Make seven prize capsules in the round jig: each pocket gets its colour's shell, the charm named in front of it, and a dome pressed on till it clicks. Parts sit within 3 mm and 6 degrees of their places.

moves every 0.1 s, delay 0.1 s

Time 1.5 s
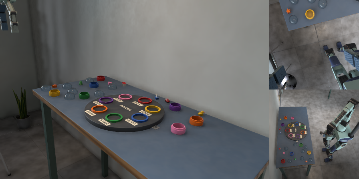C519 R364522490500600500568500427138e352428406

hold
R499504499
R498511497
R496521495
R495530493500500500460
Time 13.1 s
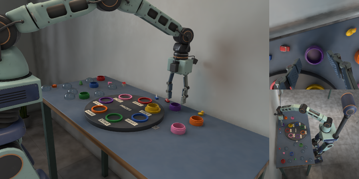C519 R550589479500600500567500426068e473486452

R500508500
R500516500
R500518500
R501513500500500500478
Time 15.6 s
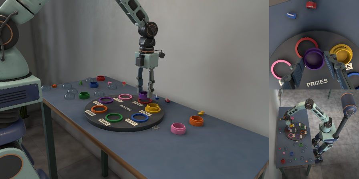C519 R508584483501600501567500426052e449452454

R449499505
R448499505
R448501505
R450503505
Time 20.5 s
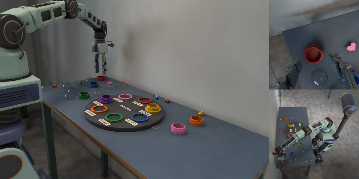C519 R447589588500600499567499426068e420495508

hold
R500501500
R501509501
R501517502
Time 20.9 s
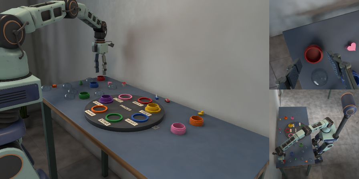C519 R447589588500600500567499426068e420496508

R501518502
R501514501501500500478
R500508501
R500503500
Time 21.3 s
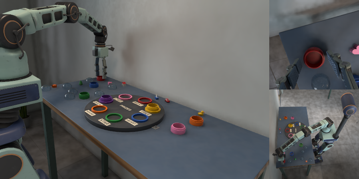C519 R448596588500600500567500426060e421500509

hold
R500501500
hold
R500501500500500500490
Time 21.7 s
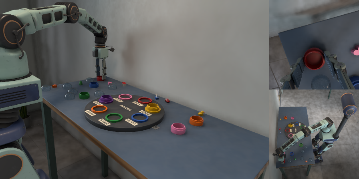C519 R448596589500600500567500426053e421500509

R500500500
R501494498
R504486494
R510480485
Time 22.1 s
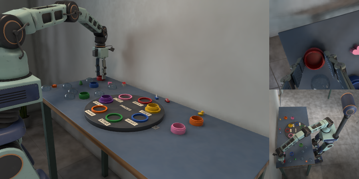C519 R448594588500600500567500426053e421496508

R517479475
R524483466
R527487460
R529492456
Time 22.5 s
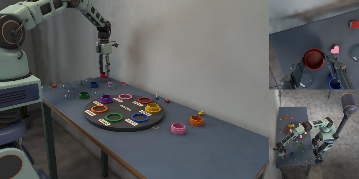C519 R458586574500600501567500426053e425479500

R530495456
R530497456
R530498456
R530498456
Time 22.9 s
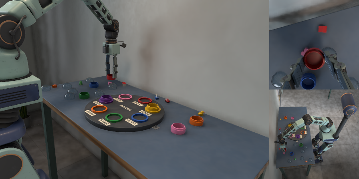C519 R471585554500600501567500426053e432468490

R529498457
R530498456
R530498456
R529498457
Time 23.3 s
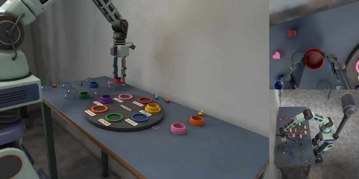C519 R484584535500600501567501426053e438461480

R529499457
R530499456
R530498456499500500500
R530498456
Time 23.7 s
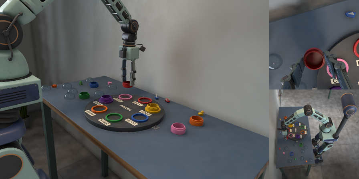C519 R497583516500600500567500426053e445458470

R530499456
R530502456
R529504458
R525506464
